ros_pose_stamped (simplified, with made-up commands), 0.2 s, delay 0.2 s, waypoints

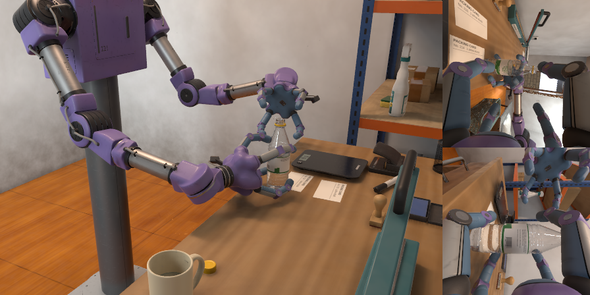R 764 -103 89, 43 90 -1, 65 -30 70, 118, tips 0 -69 179, 69 0 179, 0 69 179, -69 0 179. L 721 30 173, 29 -92 -26, 73 4 68, 127, tips 0 74 179, 73 0 179, 0 -73 179, -73 0 179. Camera 1124 -1132 530, -44 83 -35, 88 47 0
right_pose: {position: {x: 0.7641, y: -0.1026, z: 0.0891}, orientation: {x: -0.413, y: -0.580, z: -0.691, w: 0.124}}
right_gripper: {position: 0.1180}
right_thumb: {thumb_x: 0.0000, thumb_y: -0.0690, thumb_z: 0.1787}
right_index: {index_x: 0.0686, index_y: 0.0005, index_z: 0.1788}
right_middle: {middle_x: 0.0005, middle_y: 0.0686, middle_z: 0.1791}
right_ring: {ring_x: -0.0688, ring_y: -0.0003, ring_z: 0.1787}
left_pose: {position: {x: 0.7214, y: 0.0299, z: 0.1728}, orientation: {x: 0.678, y: 0.410, z: -0.146, w: 0.592}}
left_gripper: {position: 0.1274}
left_thumb: {thumb_x: 0.0000, thumb_y: 0.0737, thumb_z: 0.1792}
left_index: {index_x: 0.0733, index_y: 0.0000, index_z: 0.1787}
left_middle: {middle_x: 0.0000, middle_y: -0.0733, middle_z: 0.1790}
left_ring: {ring_x: -0.0733, ring_y: 0.0000, ring_z: 0.1790}

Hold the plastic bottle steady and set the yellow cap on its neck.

right_pose: {position: {x: 0.7638, y: -0.1040, z: 0.0898}, orientation: {x: -0.414, y: -0.580, z: -0.690, w: 0.125}}
right_gripper: {position: 0.1169}
right_thumb: {thumb_x: 0.0000, thumb_y: -0.0676, thumb_z: 0.1788}
right_index: {index_x: 0.0682, index_y: -0.0002, index_z: 0.1788}
right_middle: {middle_x: -0.0004, middle_y: 0.0685, middle_z: 0.1790}
right_ring: {ring_x: -0.0690, ring_y: 0.0000, ring_z: 0.1788}
left_pose: {position: {x: 0.7210, y: 0.0305, z: 0.1727}, orientation: {x: 0.681, y: 0.409, z: -0.140, w: 0.592}}
left_gripper: {position: 0.1284}
left_thumb: {thumb_x: 0.0000, thumb_y: 0.0740, thumb_z: 0.1792}
left_index: {index_x: 0.0734, index_y: 0.0000, index_z: 0.1787}
left_middle: {middle_x: 0.0000, middle_y: -0.0734, middle_z: 0.1790}
